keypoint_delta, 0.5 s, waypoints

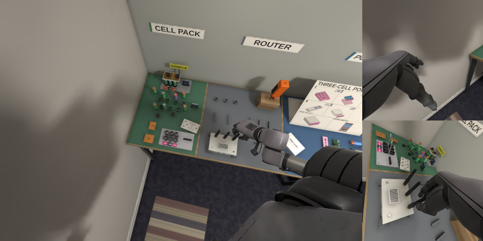R 284 833 246, 1 100 0, -61 1 79, 14, tips 15 32 124, 22 62 125, 5 61 125, -11 40 65, -27 38 59. L -243 691 -222, 1 96 30, 92 11 -37, 96, tips 15 12 123, 26 -105 124, 5 -106 125, -16 -106 122, -40 -102 103. Base. Camera 960, 0 93 36, 100 0 0

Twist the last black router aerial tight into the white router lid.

R502500501507500521490499479t500501500i500499500m500500500r500501500l500500500 L500500500499500500499500500 B500500500
